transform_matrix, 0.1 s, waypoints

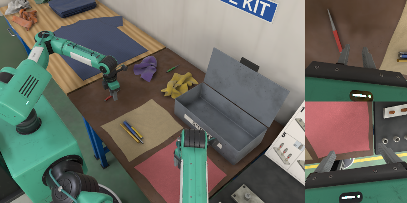R 426 -391 156, 0 0 -100, 0 -100 0, 110. L 484 228 55, 0 0 -100, -14 -99 0, 32. Base. Camera 49 -682 1012, 43 56 -71, 78 -62 -2
right matrix: 1.000 0.000 -0.002 0.426 0.000 -1.000 0.002 -0.391 -0.002 -0.002 -1.000 0.156; gripper: 0.110
left matrix: 0.990 -0.141 0.004 0.484 -0.141 -0.990 0.000 0.228 0.004 0.000 -1.000 0.055; gripper: 0.032
base: 0.000 0.000 0.000

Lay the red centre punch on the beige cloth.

right matrix: 1.000 0.000 -0.001 0.426 0.000 -1.000 0.001 -0.391 -0.001 -0.001 -1.000 0.155
left matrix: 0.994 0.106 0.007 0.488 0.106 -0.994 0.003 0.271 0.007 -0.002 -1.000 0.055; gripper: 0.034
